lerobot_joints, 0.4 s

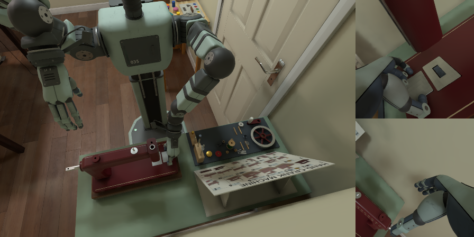R joints 161 38 65 111 78 -24 -21, 437 -186 478, 0 0 -100, 100 0 0, 81, tips 13 -10 103, 18 89 104, 3 90 105, -11 90 102. L joints 107 4 33 114 21 43 12, 454 11 56, 1 -34 -94, -100 -2 0, 31, tips 11 -10 91, 13 -70 92, 5 -37 53, -8 -36 46. Torso joints 783. Base. Camera 750 -7 849, -52 13 -85, 24 97 0
{"right_j1.pos": 161.3, "right_j2.pos": 38.1, "right_j3.pos": 64.7, "right_j4.pos": 110.9, "right_j5.pos": 77.7, "right_j6.pos": -23.5, "right_j7.pos": -20.6, "right_grip.pos": 100, "right_thumb_x.pos": 12.5, "right_thumb_y.pos": -10.3, "right_thumb_z.pos": 103.3, "right_index_x.pos": 17.8, "right_index_y.pos": 89.0, "right_index_z.pos": 104.3, "right_middle_x.pos": 3.3, "right_middle_y.pos": 89.6, "right_middle_z.pos": 105.3, "right_ring_x.pos": -10.5, "right_ring_y.pos": 89.9, "right_ring_z.pos": 102.2, "left_j1.pos": 106.7, "left_j2.pos": 3.9, "left_j3.pos": 33.4, "left_j4.pos": 113.8, "left_j5.pos": 20.5, "left_j6.pos": 43.3, "left_j7.pos": 11.6, "left_grip.pos": 39, "left_thumb_x.pos": 11.1, "left_thumb_y.pos": -9.8, "left_thumb_z.pos": 91.3, "left_index_x.pos": 13.2, "left_index_y.pos": -69.8, "left_index_z.pos": 91.9, "left_middle_x.pos": 5.1, "left_middle_y.pos": -37.4, "left_middle_z.pos": 53.2, "left_ring_x.pos": -8.4, "left_ring_y.pos": -35.8, "left_ring_z.pos": 46.5, "t1.pos": 782.7, "forward.pos": 0.0, "left.pos": 0.0, "turn_left.pos": 0.0}

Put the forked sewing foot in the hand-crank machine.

{"right_j1.pos": 161.3, "right_j2.pos": 38.1, "right_j3.pos": 64.7, "right_j4.pos": 110.9, "right_j5.pos": 77.7, "right_j6.pos": -23.5, "right_j7.pos": -20.6, "right_grip.pos": 100, "right_thumb_x.pos": 12.5, "right_thumb_y.pos": -10.3, "right_thumb_z.pos": 103.3, "right_index_x.pos": 17.8, "right_index_y.pos": 89.0, "right_index_z.pos": 104.3, "right_middle_x.pos": 3.3, "right_middle_y.pos": 89.6, "right_middle_z.pos": 105.3, "right_ring_x.pos": -10.6, "right_ring_y.pos": 89.9, "right_ring_z.pos": 102.2, "left_j1.pos": 110.1, "left_j2.pos": 4.5, "left_j3.pos": 35.0, "left_j4.pos": 116.5, "left_j5.pos": 23.2, "left_j6.pos": 42.2, "left_j7.pos": 13.9, "left_grip.pos": 42, "left_thumb_x.pos": 11.5, "left_thumb_y.pos": -8.0, "left_thumb_z.pos": 91.1, "left_index_x.pos": 13.3, "left_index_y.pos": -69.5, "left_index_z.pos": 92.0, "left_middle_x.pos": 5.2, "left_middle_y.pos": -37.4, "left_middle_z.pos": 58.2, "left_ring_x.pos": -8.4, "left_ring_y.pos": -34.8, "left_ring_z.pos": 50.5, "t1.pos": 782.6, "forward.pos": -0.1, "left.pos": 0.0, "turn_left.pos": 0.0}
